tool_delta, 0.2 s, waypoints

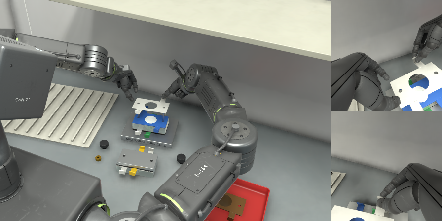R 25 653 909, -67 74 6, 31 21 93, 0, tips 13 31 105, 14 46 106, 5 37 56, -8 35 50, -18 34 46. L -77 627 873, 37 93 -9, -21 -1 -98, 21, tips 13 -16 104, 13 -63 105, 5 -36 62, -9 -34 56, -18 -33 50. Base. Camera 1575, 2 62 78, 100 -4 0

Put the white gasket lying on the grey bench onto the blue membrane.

R502496486499498499503t500494500i499506500m500500501r500500501l500500500 L504500516500500500501t500501500i500500500m500500500r500500500l500500500 B500500500
